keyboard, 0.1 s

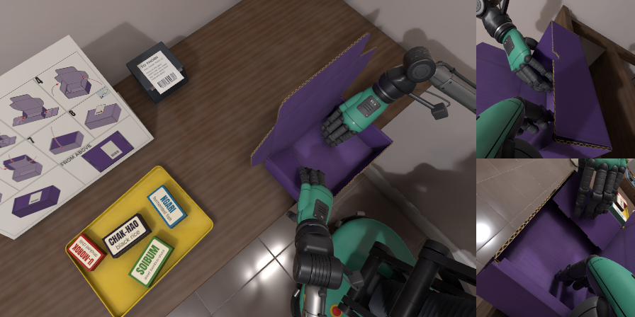R 263 670 291, -5 99 13, -77 5 -64, 91, tips 17 -5 124, 21 100 126, 4 102 126, -12 103 122, -28 101 104. L 127 644 109, -27 90 34, -54 15 -83, 86, tips 15 0 124, 21 -102 125, 4 -99 125, -13 -99 121, -28 -101 104. Base. Camera 1449, -3 95 31, 100 3 0

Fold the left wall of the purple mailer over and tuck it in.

R> z3 L> a3 w1 k2 e3 x8 thumb 0 -2 0 middle -1 -4 0 ring 0 2 0
